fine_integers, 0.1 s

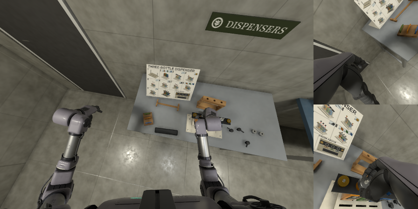R 409 -354 166, 0 -1 -100, 84 -55 1, 29, tips 14 26 124, 23 70 125, 5 70 125, -12 43 56, -28 40 50. L 394 404 240, -22 22 -95, -92 26 28, 96, tips 15 12 123, 26 -105 124, 5 -106 125, -16 -106 122, -40 -102 103. Base. Camera 216 -1 917, 36 -1 -93, -3 -100 0
40912,-35405,16621,27537,14875,-64,2926,1429,2582,12402,2254,6993,12509,500,7023,12538,-1179,4300,5578,-2774,4011,5047,39406,40436,24002,18166,-24571,-4878,9600,1502,1198,12309,2592,-10543,12444,500,-10620,12530,-1612,-10637,12167,-3973,-10203,10318,0,0,0

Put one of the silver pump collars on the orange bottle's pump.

40809,-35475,16573,27530,14901,-90,3063,1439,2477,12399,2250,7051,12511,500,7089,12543,-1167,4281,5571,-2740,3960,5097,39357,40392,24004,18164,-24568,-4879,9600,1500,1195,12309,2592,-10540,12444,500,-10617,12531,-1612,-10636,12167,-3972,-10202,10319,1,3,0
